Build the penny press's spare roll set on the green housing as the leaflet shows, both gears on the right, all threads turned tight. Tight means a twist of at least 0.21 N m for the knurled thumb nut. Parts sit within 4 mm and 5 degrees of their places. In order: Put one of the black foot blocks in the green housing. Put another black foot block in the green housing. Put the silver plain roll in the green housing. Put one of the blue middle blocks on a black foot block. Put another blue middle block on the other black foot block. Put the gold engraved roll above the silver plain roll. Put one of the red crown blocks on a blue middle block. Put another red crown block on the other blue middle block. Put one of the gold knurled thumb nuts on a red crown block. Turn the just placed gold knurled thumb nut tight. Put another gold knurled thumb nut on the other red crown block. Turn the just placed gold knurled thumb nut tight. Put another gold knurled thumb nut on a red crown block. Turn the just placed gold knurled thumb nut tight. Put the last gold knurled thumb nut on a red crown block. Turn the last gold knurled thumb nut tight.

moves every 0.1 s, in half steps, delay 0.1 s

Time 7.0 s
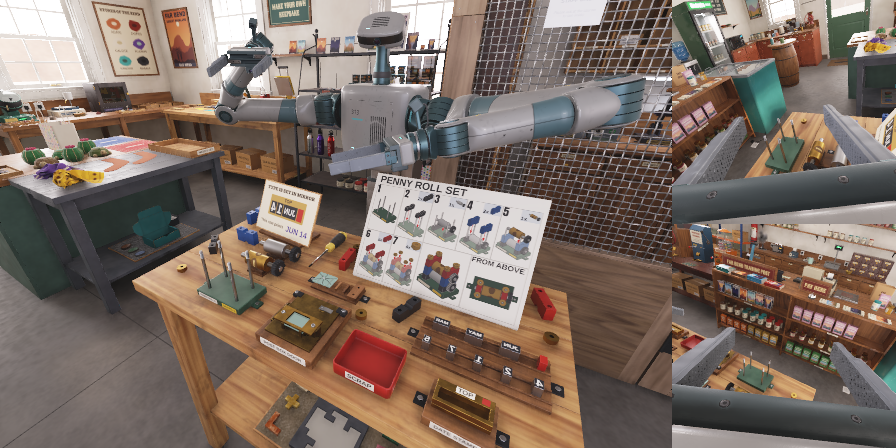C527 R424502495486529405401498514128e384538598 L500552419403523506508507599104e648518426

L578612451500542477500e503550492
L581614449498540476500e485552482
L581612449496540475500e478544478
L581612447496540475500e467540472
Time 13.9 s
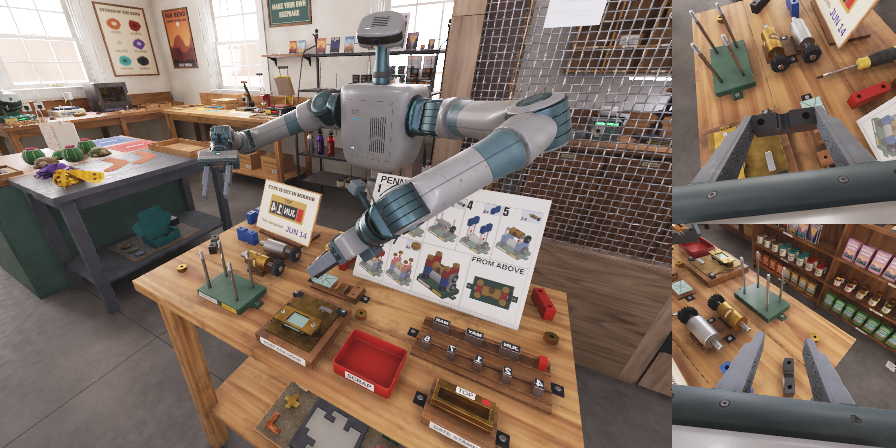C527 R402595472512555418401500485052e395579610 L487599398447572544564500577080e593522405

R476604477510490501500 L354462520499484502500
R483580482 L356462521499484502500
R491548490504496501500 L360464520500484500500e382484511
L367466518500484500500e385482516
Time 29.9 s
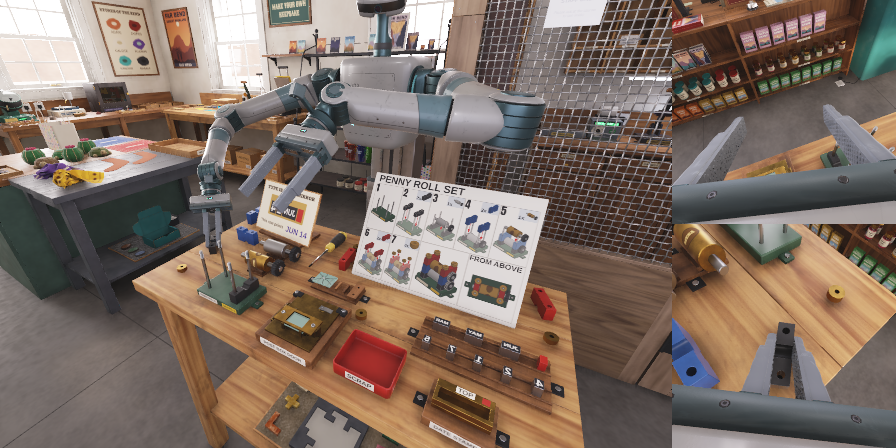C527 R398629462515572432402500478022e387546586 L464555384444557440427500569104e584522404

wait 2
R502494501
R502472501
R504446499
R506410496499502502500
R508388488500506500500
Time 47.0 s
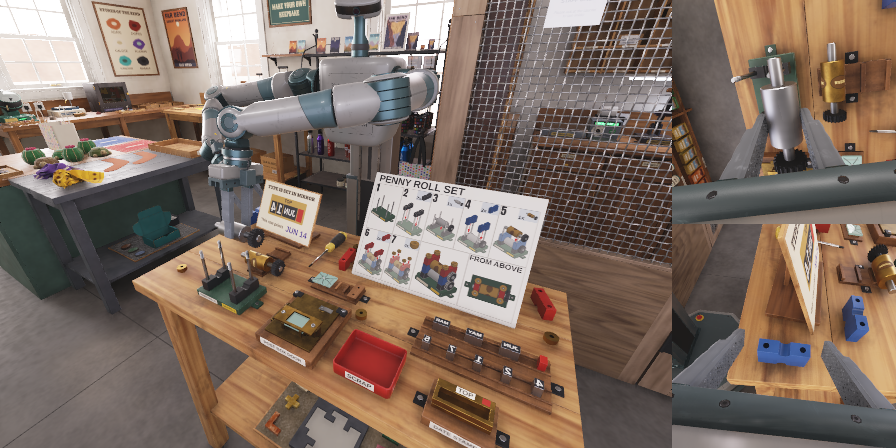C527 R420614519563566460446500416104e367530621 L435592413490598483549520585044e526515431

L486592466
L498596487
L503584499
L503558503
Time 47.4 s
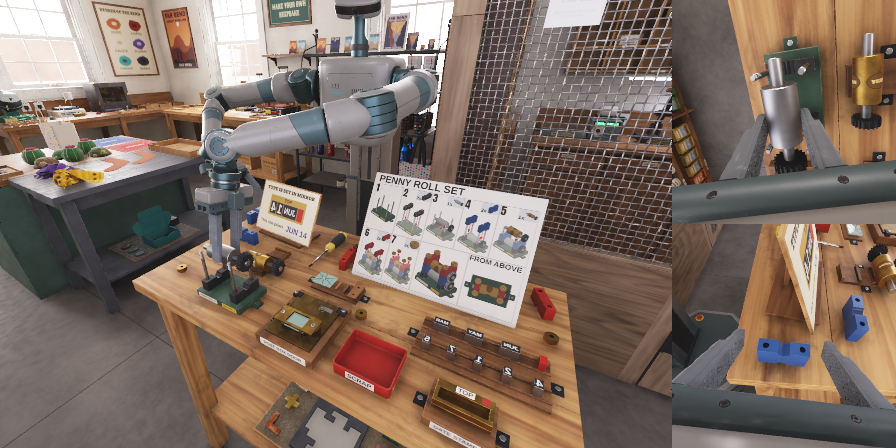C527 R420614519563566460446500416104e367530621 L432606406490598482549521585044e522525433

L503530503
hold
hold
hold
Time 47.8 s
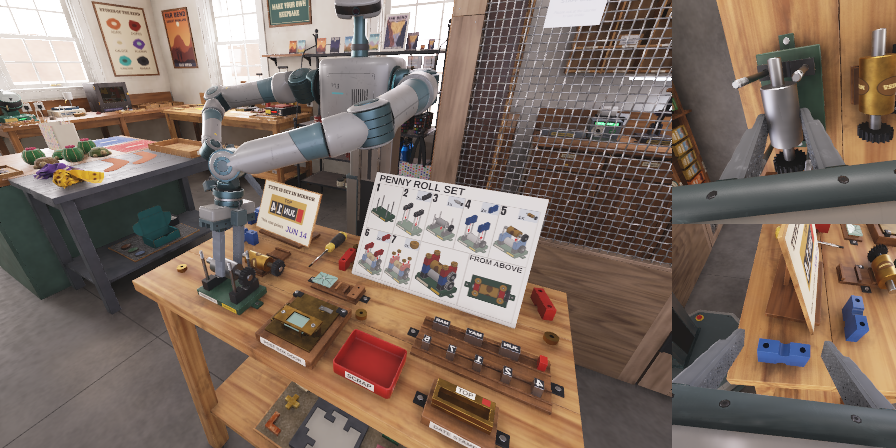C527 R420614519563566460446500416104e367530621 L432613406490598482549521585044e522528434

R504498501
hold
hold
hold
L505488504
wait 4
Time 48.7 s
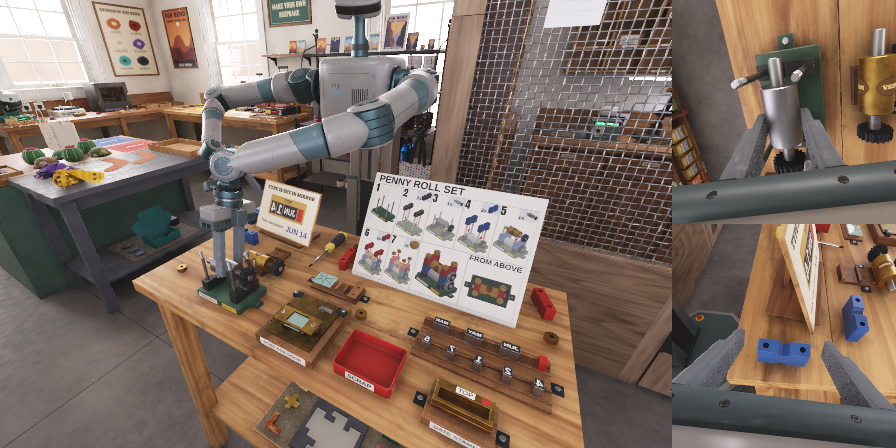C527 R420614519563566460446500416104e367530621 L432613407490598482549521585044e522528434

L503496503
L503502503
L505508504
L505512504
L506518502
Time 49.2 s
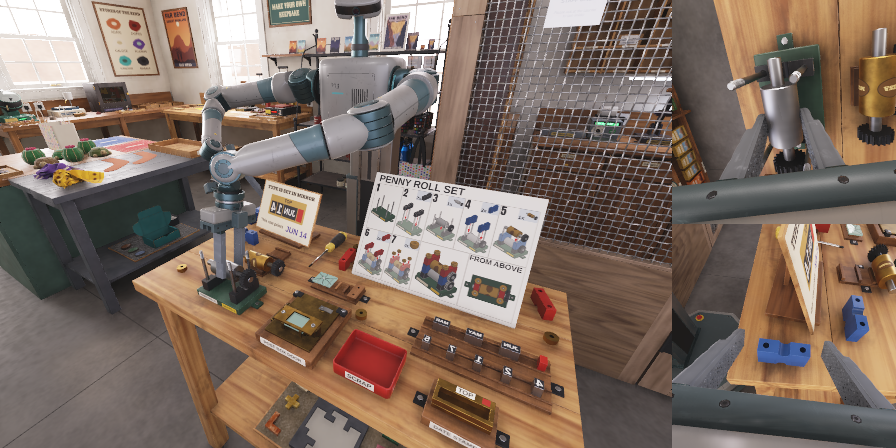C527 R420614519563566460446500416104e367530621 L432615407490598482549521585044e522529434

L506522502
L504522501
L503520503
L501514503
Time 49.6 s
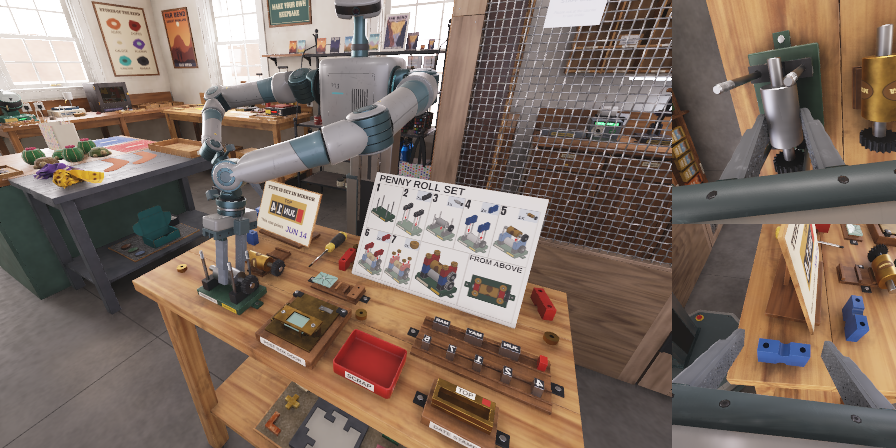C527 R420614519563566460446500416104e367530621 L433620407490598482549521585044e521532435

L503512503
hold
hold
hold
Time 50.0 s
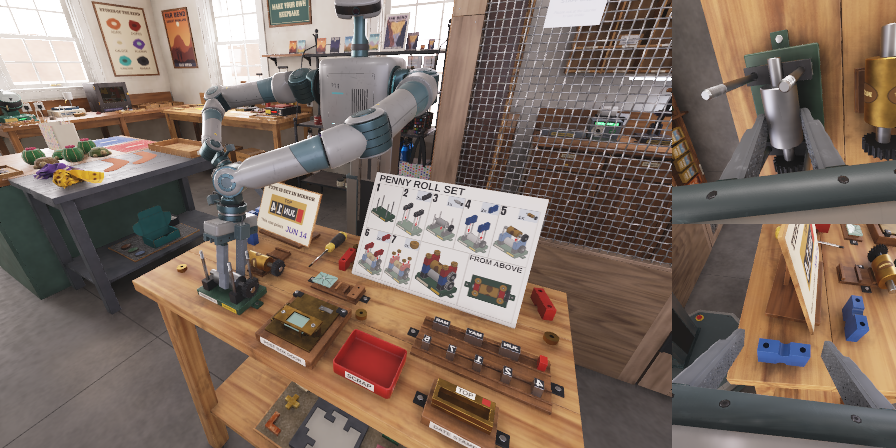C527 R420614519563566460446500416104e367530621 L432622407490598482549521585044e521533436

hold
R505514498500498500500 L504500501500500500515
R507532492 L504496501
R512550489e493526464 L504474501
R513558487 L504446501
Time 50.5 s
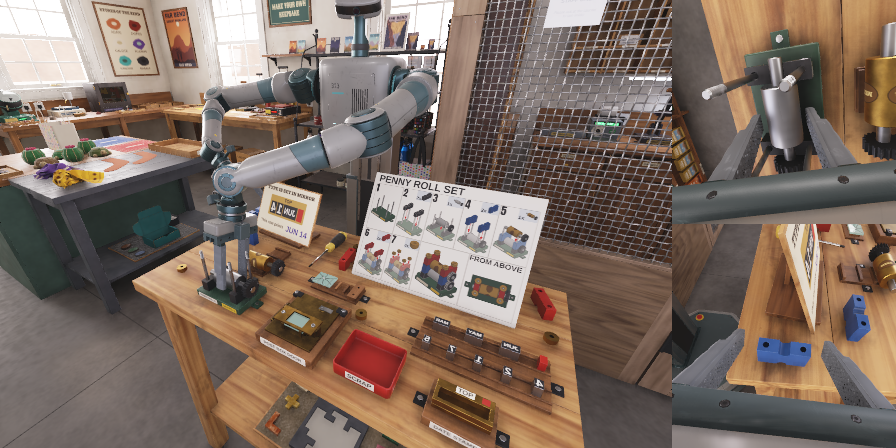C527 R420617518564566460447500415104e366532619 L433622407490598481549521585059e521533436

R515554488 L502412501
R513544492 L504386501e508428488
R511528498 L508372501502498501500
L516370497503492503500
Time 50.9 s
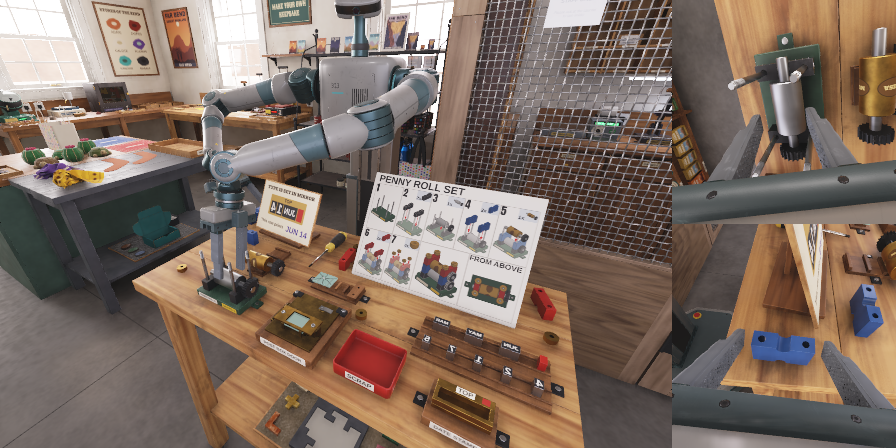C527 R422626517564566460447501415104e366536614 L432609407490598481549521584059e523523433

L536380487509478511500
L559392476516462522500
R503498499 L587408462521444532500
L603420453522432541500
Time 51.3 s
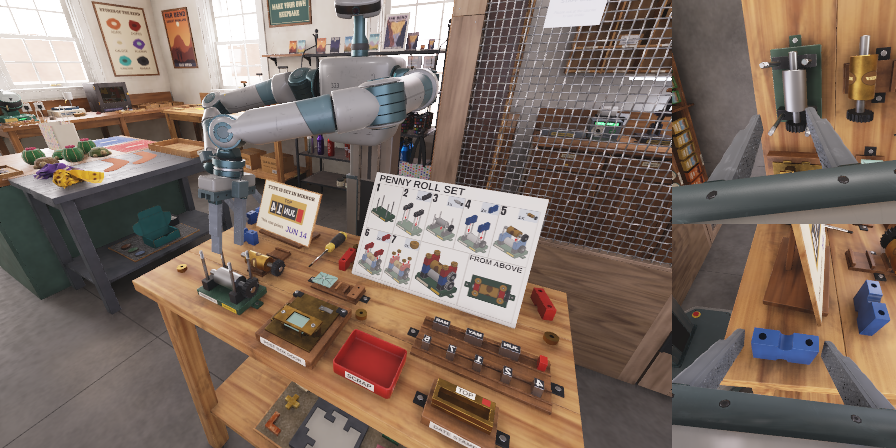C527 R422627517564566460447500415104e366536614 L438591404485598484537520591059e535514427

L611428447520424547500
L612430443515422549500
L613430441508422551500
L612430439502422551500
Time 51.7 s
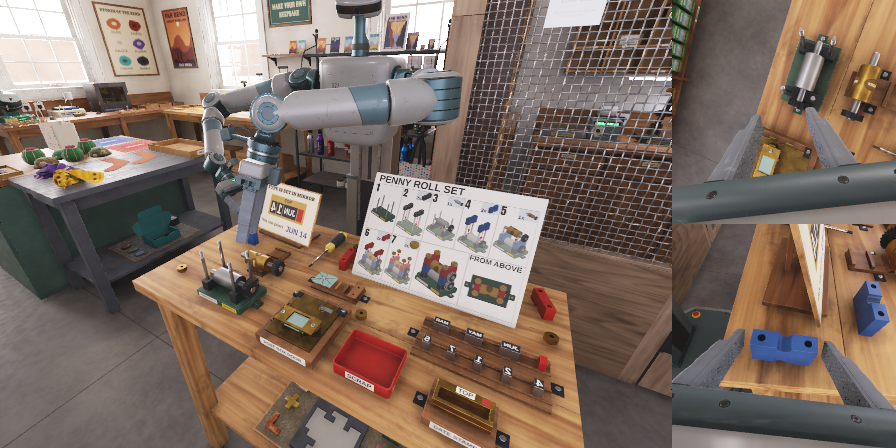C527 R422627516564566460447500415104e366536614 L452581397470594485499515599059e557513422

L612428437497420552500
L615430436491420550500
L616428434486420548500
L616430432480422546500e617512521
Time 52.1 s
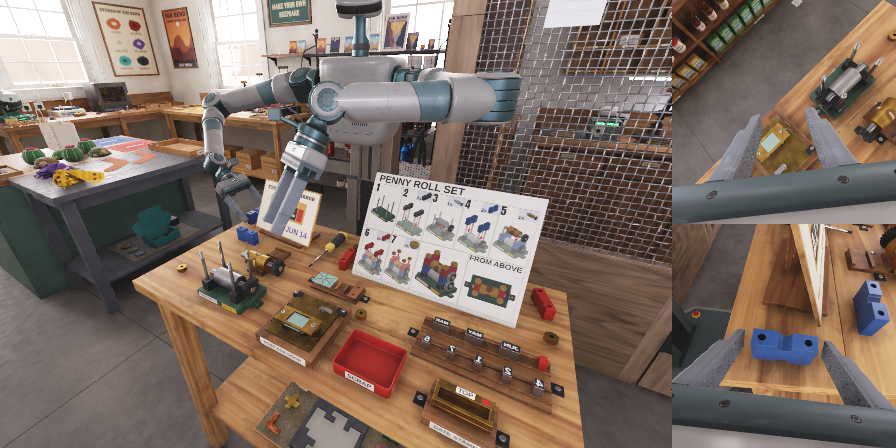C527 R422627516564566460447500415104e366536614 L472569386454582465449509586059e590514422

Re499504496 L613432435477424543500e594514522
Re499502496 L609434440474428538500e572516518
L591444451475438530500e544518513
L572456461480452523500e523512508
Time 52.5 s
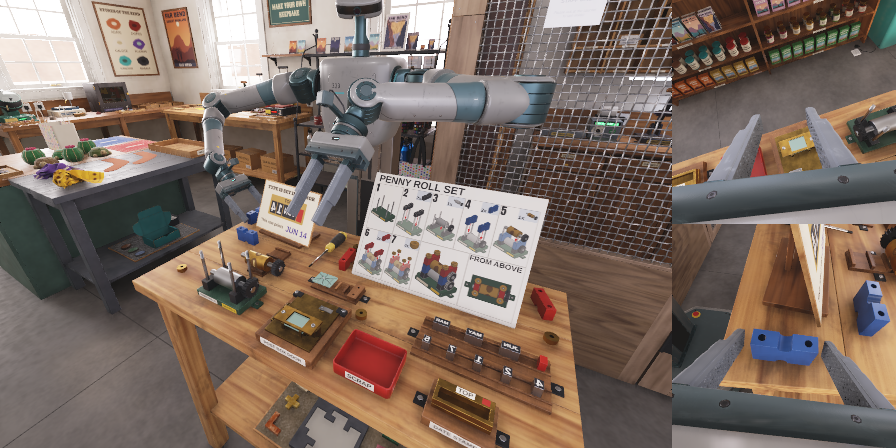C527 R422627516564566460447500415104e366536614 L489559375458565437418503558059e603516426

L544472477487470513500e509512503
Le502508501
L510492497
L504496499497498501500
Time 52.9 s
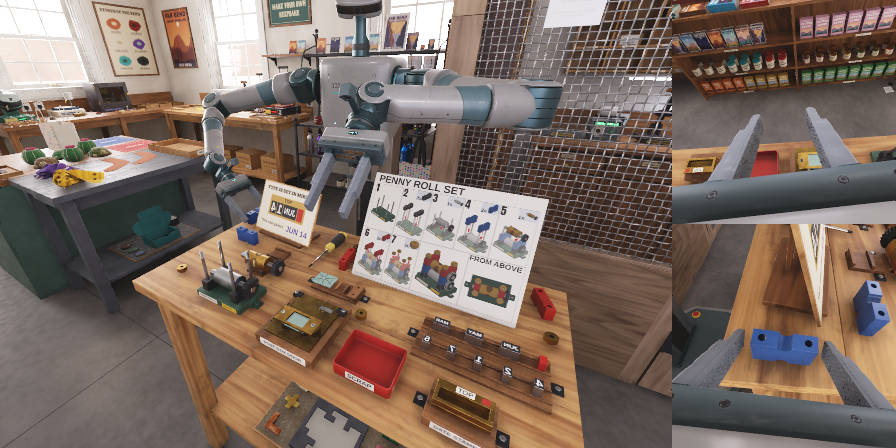C527 R422627516564566460447500415104e366536614 L496554371465558426410500543059e605518426

L504498501
hold
hold
R501498503498500499460
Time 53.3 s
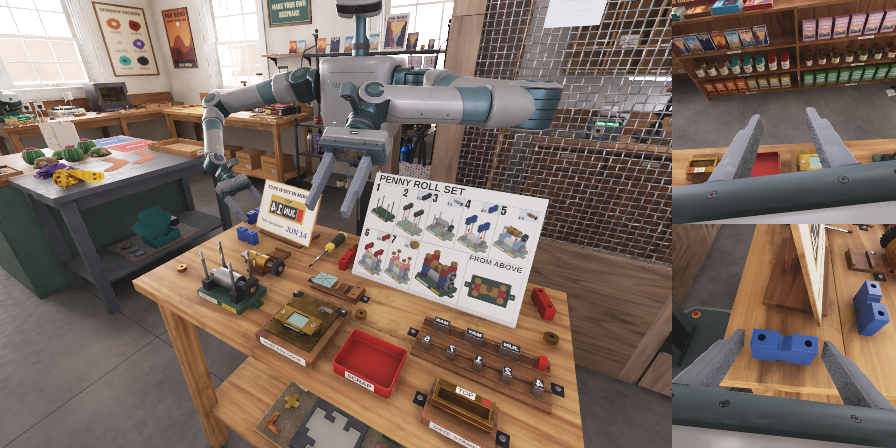C527 R422627516564566460447500415104e366536614 L496554371465557426410500543059e605518426

R501498503498500499460
R501498503500500500460
R502498501500498500490
R502498501500498500490
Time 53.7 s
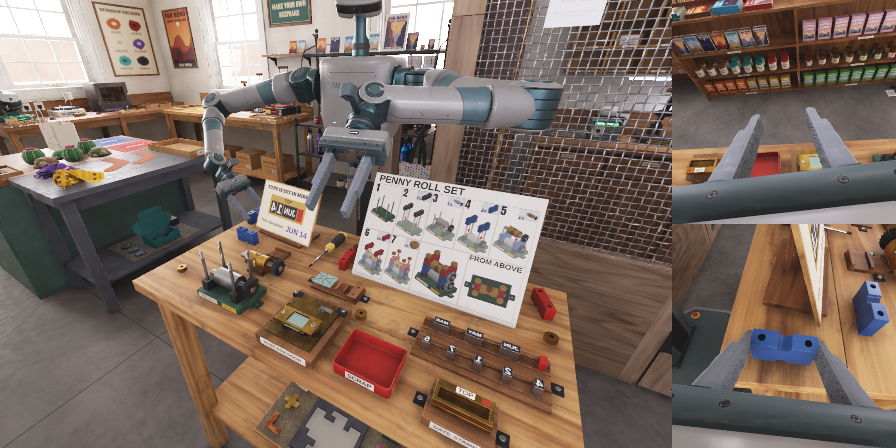C527 R422627516564566460447500415080e366536614 L496554371465557426410500543059e605518426

R502498501500500500490
R502494501
R502470501
R502440501
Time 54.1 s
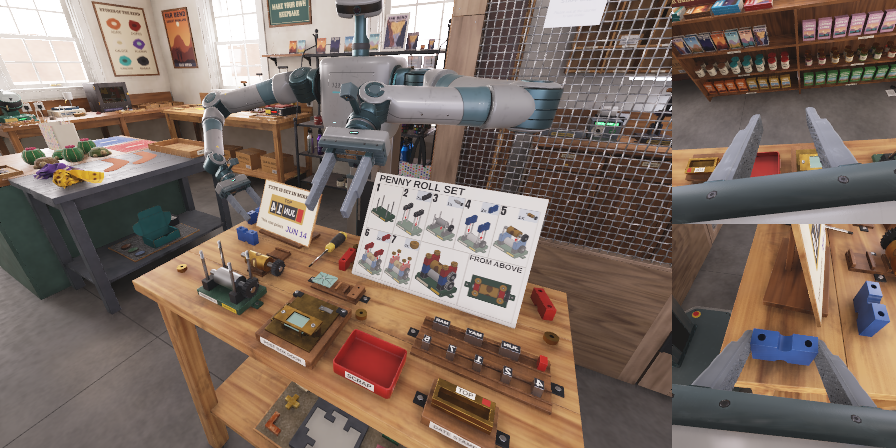C527 R422627516564566460447500415080e366536614 L496554371465557426410500543059e605518426

R498404493
R491382482
R476384454
R463398422498498499500
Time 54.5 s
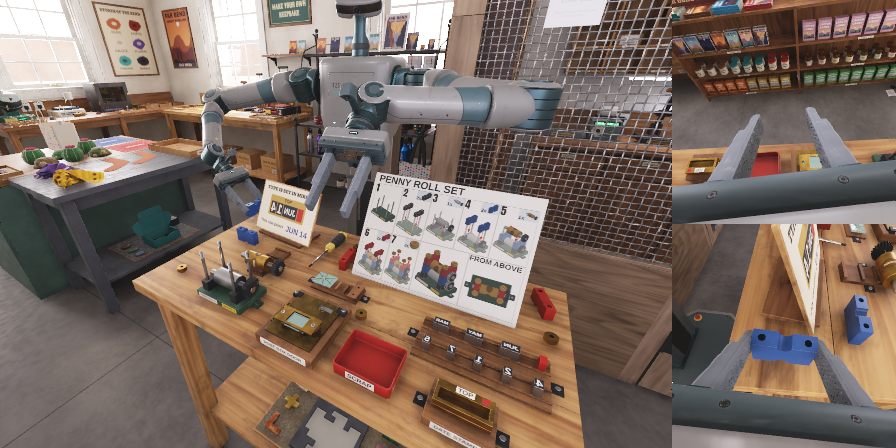C527 R422616516564566460447500415080e366531617 L496554371465557426410500543059e605518426

R457418390
R460434370498498499500e480510392
R471444361
R481450356499498502500
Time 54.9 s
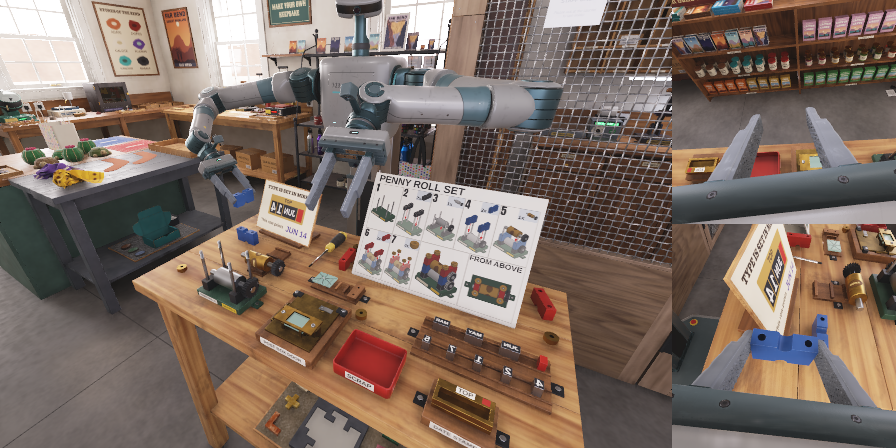C527 R415601498565566461448500415080e363531603 L496554371465557426410500543059e605518426

R492454356 L503496503500500500500
R497456353
R502458351498500499500
R507460350498500499500e515504351
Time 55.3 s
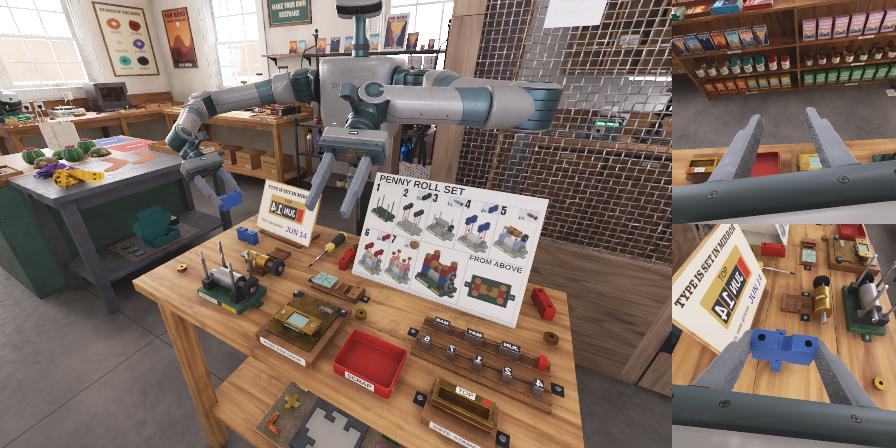C527 R413595476565566462449500414080e362533582 L496554371465557426410500543059e605518426

R511464350e523500347
R517466351e530498350
R523470352497500501500e540500347
R531474354e548502352
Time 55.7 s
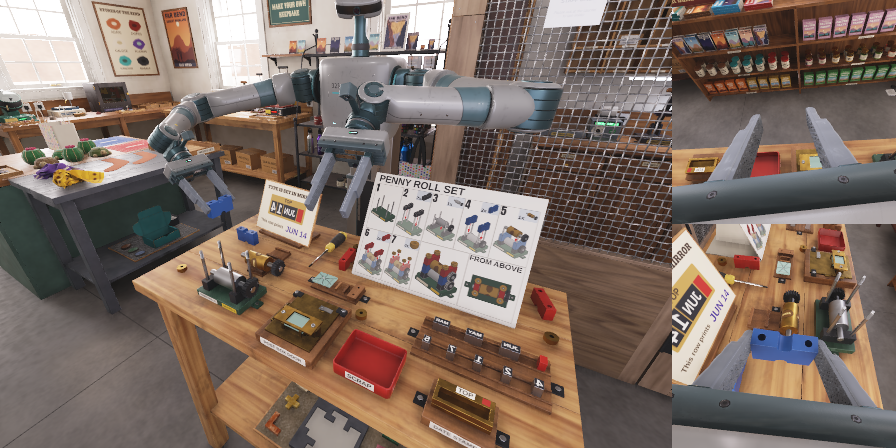C527 R414590452565566462449501414080e366533559 L496554371465557426410500543059e605518426

R538478357497498501500e559502353
R543482362e567502354
R540490376e569504365
R535496391
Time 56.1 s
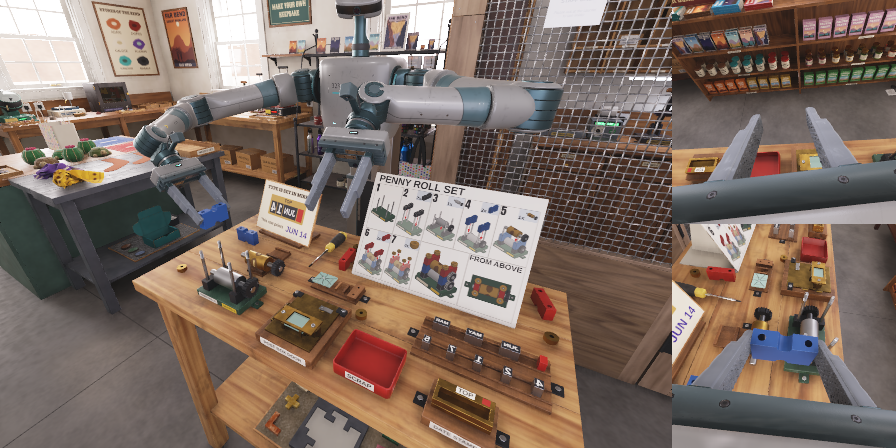C527 R419587429565566463451500413080e375533537 L496554371465557426410500543059e605518426

R523506413
R514512433
R505512460
hold
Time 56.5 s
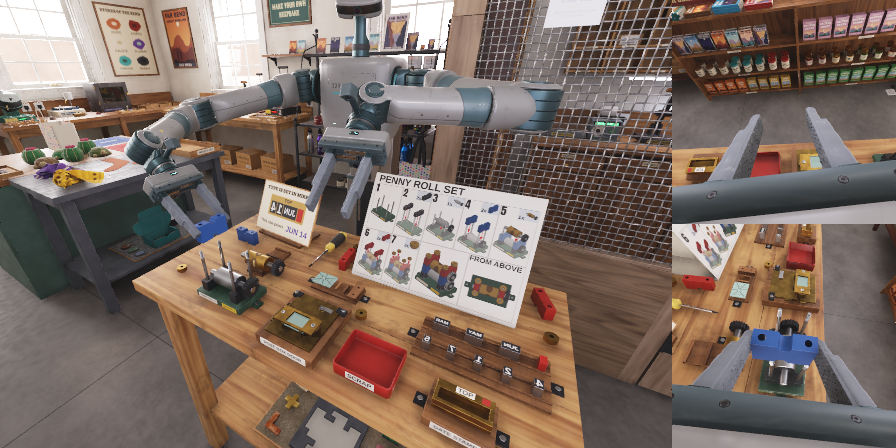C527 R423588415565566463451500413080e384534525 L496554371465557426410500543059e605518426

hold
hold
hold
R501496504
L501498503
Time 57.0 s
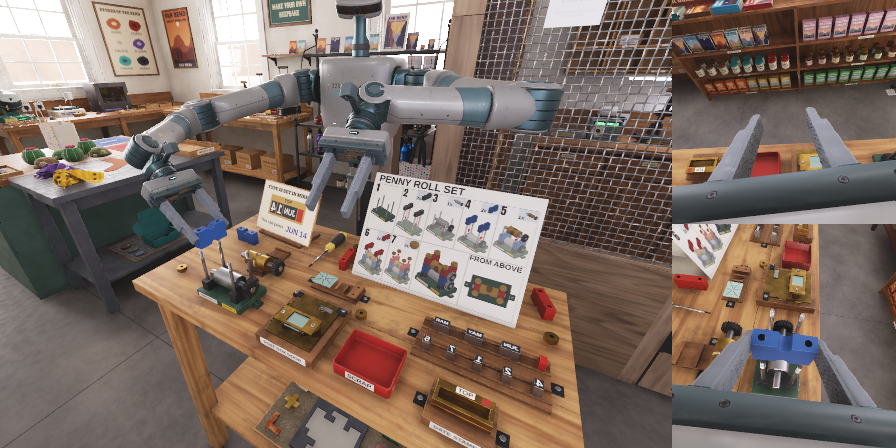C527 R423589413565566462450499413080e384534524 L496554371465557426410500543059e605518426

R499496504
R498496506
hold
hold
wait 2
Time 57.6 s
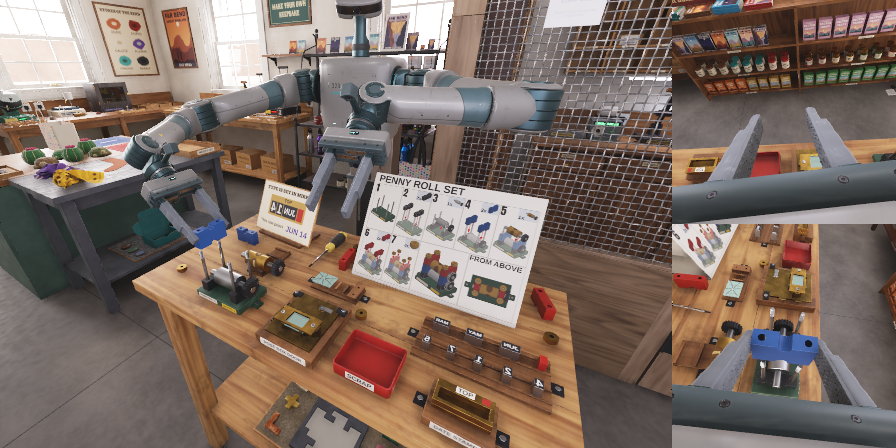C527 R423590413565566462450499413080e384534524 L496554371465557426410500543059e605518426

R496498505
R492504506501500498500
R488510504
R488514504501502498500
R492520506
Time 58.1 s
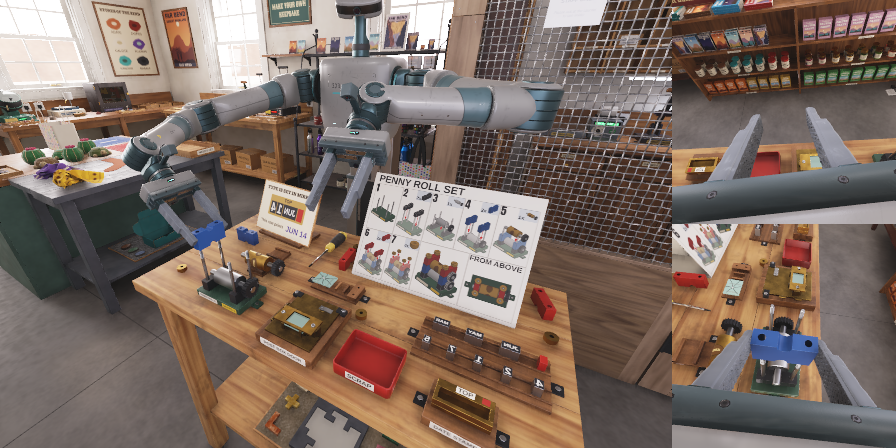C527 R422591413565566463450500413080e385536524 L497554371465557426410500543059e605518426

R496526505
R498540506
R501550504
R501542504
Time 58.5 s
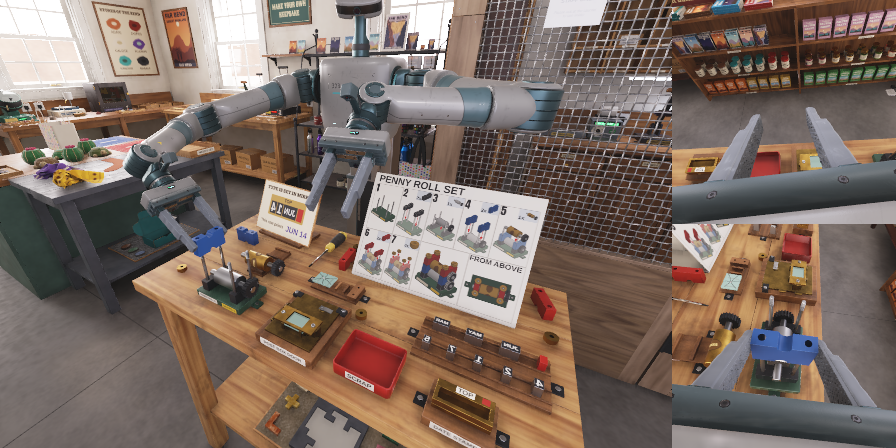C527 R421597414565566462450500414080e386539524 L497554371465557426410500543059e605518426

hold
hold
hold
hold
hold
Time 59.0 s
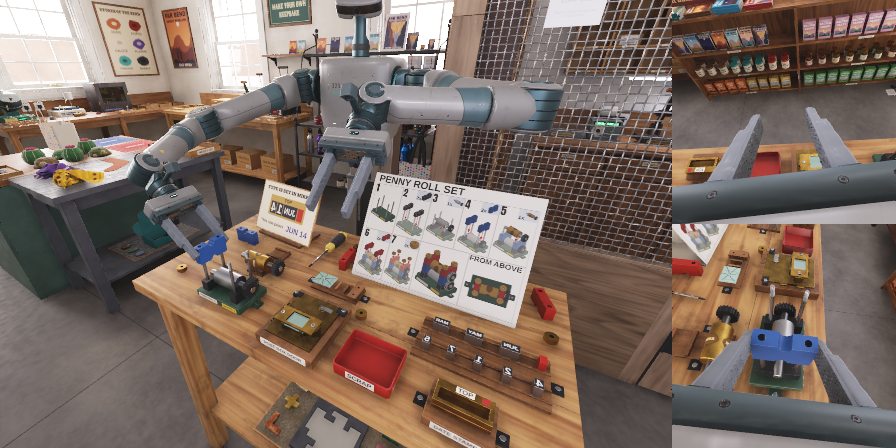C527 R421601414565566462450500414080e386541523 L497554371465557426410500543059e605518426

R501524503
R501552503
R501570503
R501566503
R499548504
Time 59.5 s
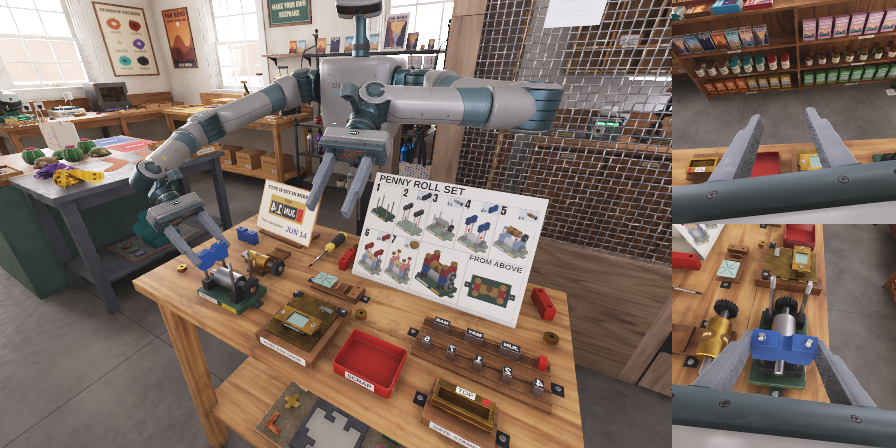C527 R421609413565566462450500414080e389546522 L497554371465557426410500543059e605518426

R501534504
hold
hold
hold
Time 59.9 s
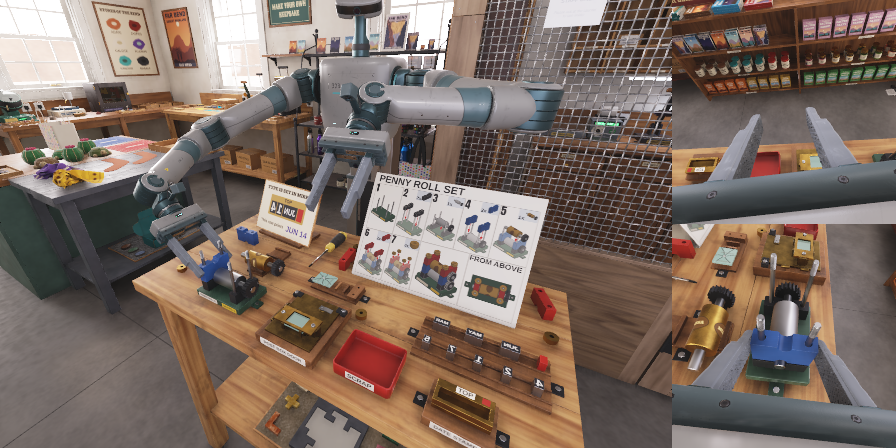C527 R421615413565566462450500414080e391549521 L496554371465557426410500543059e605518426

hold
R501500504500500500524
hold
hold
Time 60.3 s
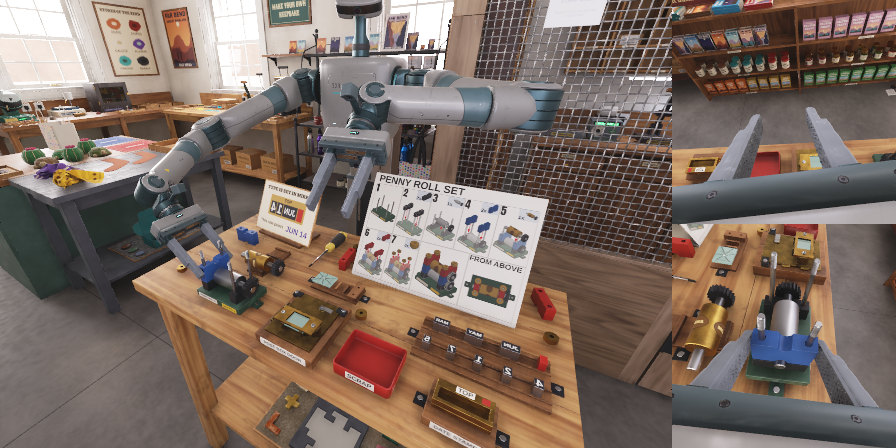C527 R421615413565566462450500414104e391549521 L497554371465557426410500543059e605518426

hold
R501484504
R501460504
R499428504
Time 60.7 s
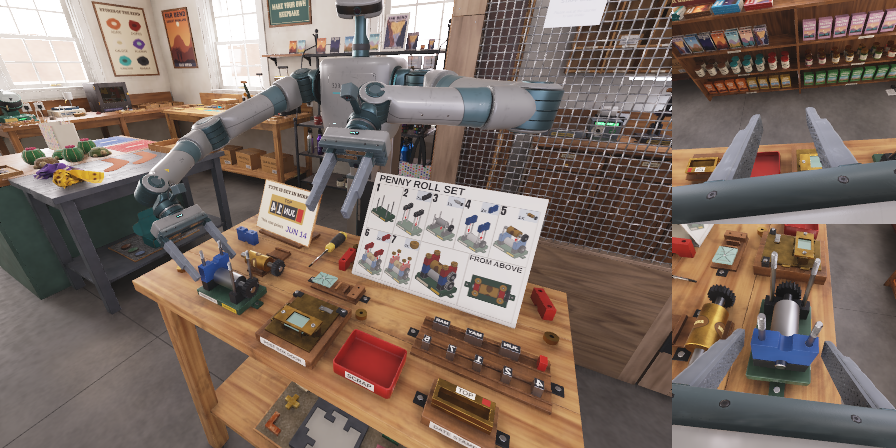C527 R421613414565566462450500414104e390548522 L497554371465557426410500543059e605518426

R501402504
R502392520e463440521
R503398546
R506426582501500503500
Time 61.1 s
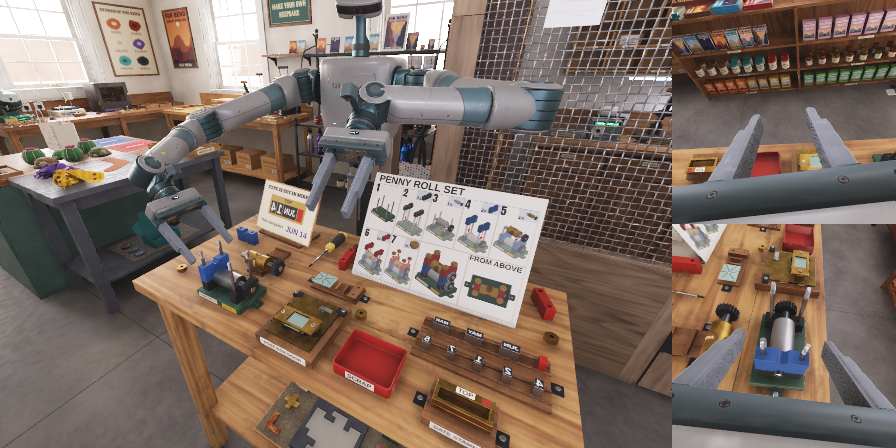C527 R421599415565566462449500414104e384540526 L497554371465557426410500543059e605518426

R507462615
R509496634503502503500
R511518641503502503500
R512534644503502503500
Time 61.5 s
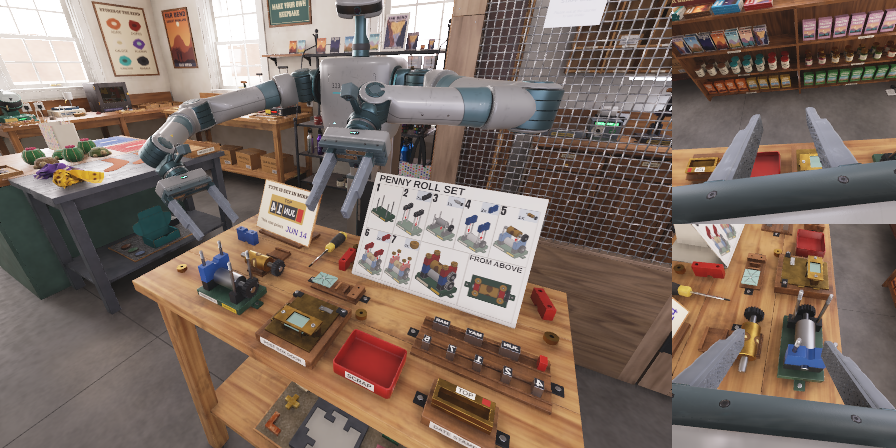C527 R422595434563568462448500414104e372535544 L496554371465557426410500543059e605518426

R513544642503502503500e457504612
R512552639503502503500e465504609
R510558637e472504600
R511560630503500503500e478506594
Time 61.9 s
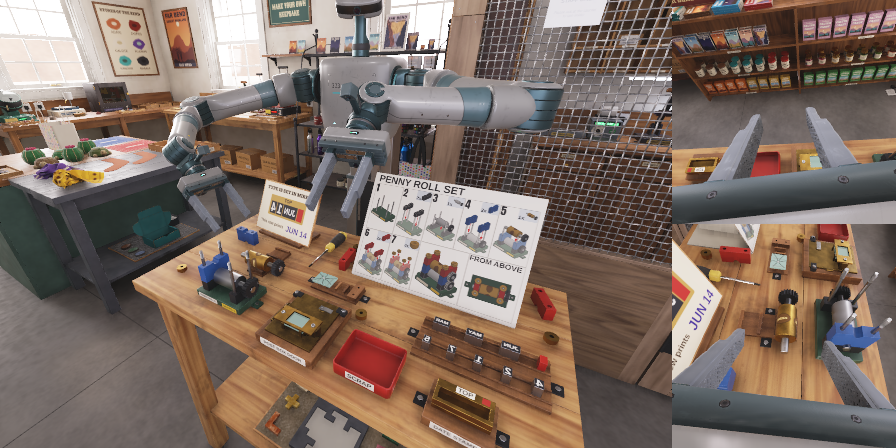C527 R424603455561570462447500415104e366535562 L496554371465557426410500543059e605518426

R509560621503500503500e485512588
R511554605503500503500e489510575
R509546585e495514559
R508530558502500501500e497510539
